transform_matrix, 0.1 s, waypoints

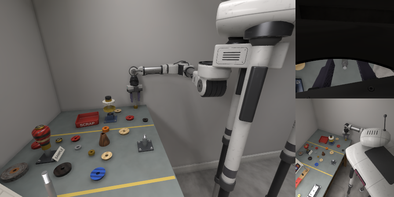R 765 -113 67, 0 0 -100, -57 -82 0, 46. Base. Camera 192 670 421, 48 -81 -33, -87 -50 -2
matrix: 0.824 -0.567 -0.004 0.765 -0.567 -0.824 0.003 -0.113 -0.005 0.000 -1.000 0.067; gripper: 0.046
base: 0.000 0.000 0.000

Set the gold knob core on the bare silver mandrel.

matrix: 0.828 -0.560 -0.010 0.766 -0.560 -0.828 0.009 -0.113 -0.013 -0.001 -1.000 0.026
